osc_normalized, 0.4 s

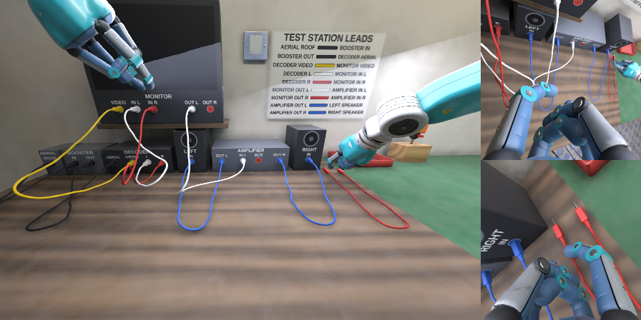R 639 -303 868, 63 7 -77, -77 -8 -64, 0, tips 0 18 96, 15 0 123, 0 -16 68, -15 0 123. L 475 170 1088, 53 -40 -75, 59 -46 66, 0, tips 0 -18 96, 15 0 123, 0 17 67, -15 0 123. Base. Head 0 20. Camera 170 0 1059, 94 0 -35, 0 -100 0

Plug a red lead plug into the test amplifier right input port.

[0.051, -0.022, -0.044, 0.000, 0.000, 0.000, 1.00, 0.000, 0.000, 0.000, 0.000, 0.000, 0.000, 0.000, 0.000, 0.000, 0.000, 0.000, 0.000, 0.000, -0.001, -0.003, 0.000, 0.000, 0.000, 1.00, 0.000, 0.000, 0.000, 0.000, 0.000, 0.000, 0.000, 0.000, 0.000, 0.000, 0.000, 0.000, 0.000, 0.000, 0.000, 0.000, 0.000]
